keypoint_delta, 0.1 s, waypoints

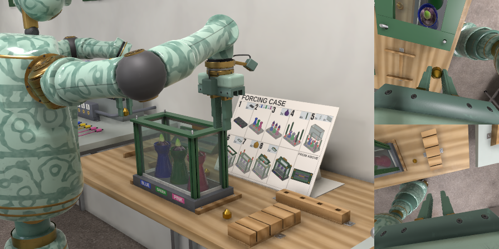R 69 282 1109, 0 100 -1, 64 -1 -77, 20. L -231 353 1620, 0 100 0, -77 0 -63, 24. Base. Camera 600, -1 24 97, 100 5 0

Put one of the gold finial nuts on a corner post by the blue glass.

R500500499501500502500501502 L532460460504499503497499497 B500500500
